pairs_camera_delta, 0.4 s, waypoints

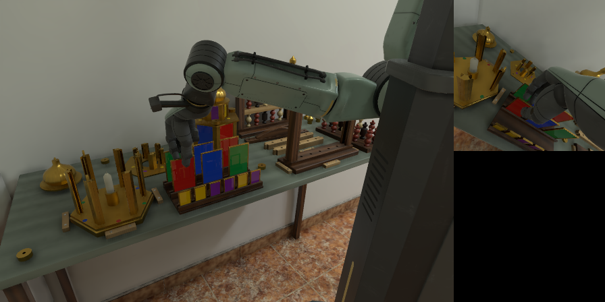R -109 14 680, 1 90 44, -47 -38 80, 19, tips 20 37 149, 31 75 150, 8 75 149, -13 49 79. Base. Camera 423, -1 -90 -43

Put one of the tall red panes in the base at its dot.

position x=+0 y=+6 z=+3 rotation rx=+0.2 ry=+0.0 rz=+0.4 grip=-2 thumb thumb_x=+0 thumb_y=+2 thumb_z=+0 index index_x=+0 index_y=-2 index_z=+0 middle middle_x=+0 middle_y=-2 middle_z=+1 ring ring_x=+0 ring_y=+0 ring_z=+0 | base forward=+0 left=+0 turn_left=+0.0
